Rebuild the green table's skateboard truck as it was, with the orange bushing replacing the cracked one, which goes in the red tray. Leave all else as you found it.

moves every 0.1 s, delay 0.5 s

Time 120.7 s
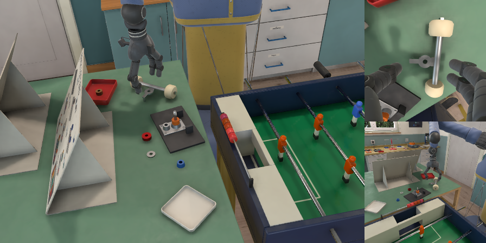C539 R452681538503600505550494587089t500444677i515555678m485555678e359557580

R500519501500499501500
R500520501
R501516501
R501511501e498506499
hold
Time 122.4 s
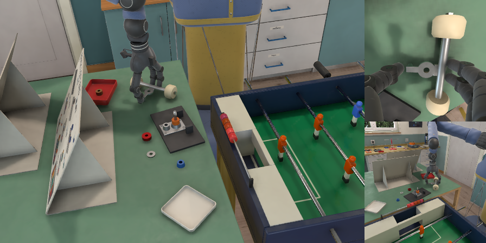C539 R452692538502600506549494587079t500448677i515550678m485550678e361562576

Rt500527494i500477496m500477496
Rt500529493i500476496m500475496
Rt500531492i500474495m500474495
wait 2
R501494501
R501489501499500500500
R501484501
R502480500500501500500
R505473494500504500500
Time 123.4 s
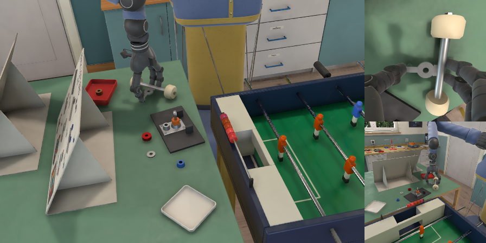C539 R452692538502600505549494587071t500454676i515547678m485547678e361562576

R509470486500508500500e506485499
R515471474500512500500e514483490
R521473463500515500500e522485481
R524479458500518500500e525490476
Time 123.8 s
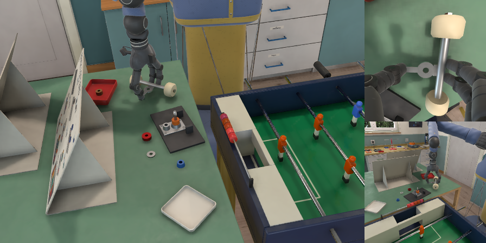C539 R452688539502600504549495587071t500454676i515547678m485547678e360560578

R524483456500519500500e526493475
R524487457499518500500e527495475
R525490457499518500500e528499474
R525494455499518500500e530502472
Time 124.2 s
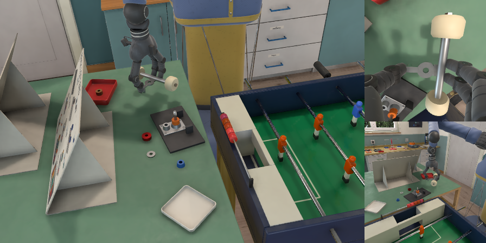C539 R457676530503600504561495579071t500454676i515547678m485547678e366553574

R524500456499516500500e530505472
R520507464499513500500e525509476
R516511474499510500500e519512481
R509512486499506499500e508513489
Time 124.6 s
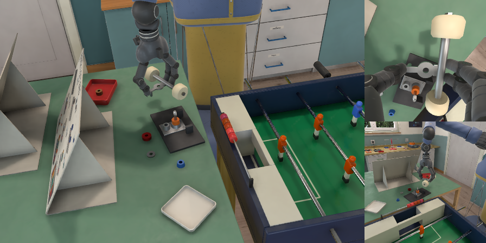C539 R467671511503600503580496559071t500454676i515547678m485547678e379550562

R503510495499503499500
R500505501
hold
hold
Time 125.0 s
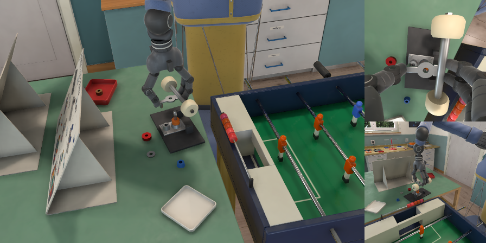C539 R477673493503600502592497540071t500454676i515547678m485547678e391552552

hold
R501498501
R501499501
R500501501
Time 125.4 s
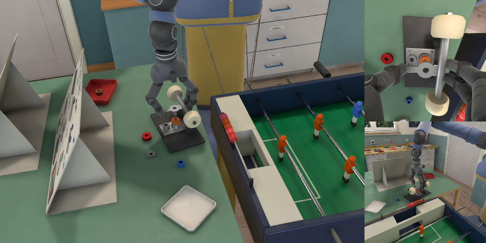C539 R478677491504600501593496536071t500454676i515547678m485547678e392554550

R500503501
R501502501
R501501501
R501500501
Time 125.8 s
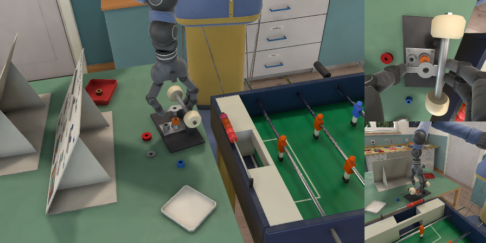C539 R478677491504600501593496536071t500454676i515547678m485547678e392555550

R501501501
R501502501
R501504501
R501505501
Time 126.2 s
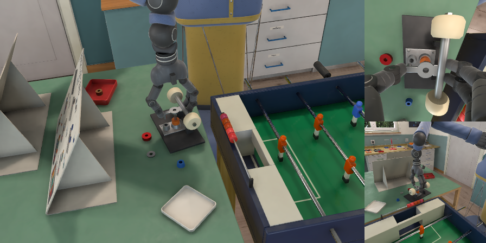C539 R478679491504600501593496536071t500454676i515547678m485547678e392556550

R501505501
R501505501
R501505501
R501505501
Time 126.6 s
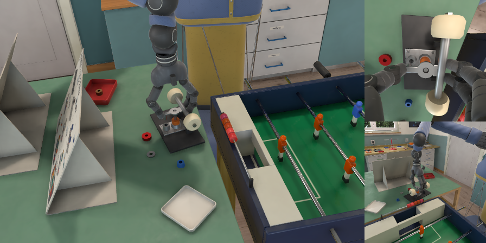C539 R478680491504600501593496536071t500454676i515547678m485547678e392557549

R501504501
R501504501
R501505501
R501505501
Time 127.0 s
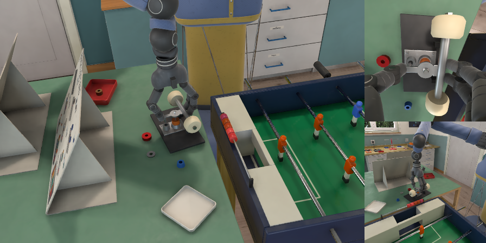C539 R478683491504600501593496536071t500454676i515547678m485547678e392558549

R501504501
R501503501
R501502501
R501501501
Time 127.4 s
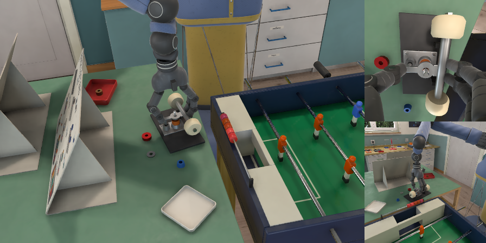C539 R478685491504600501593496536071t500454676i515547678m485547678e392560548

R501501501e501501499
R501502501
hold
R501502501
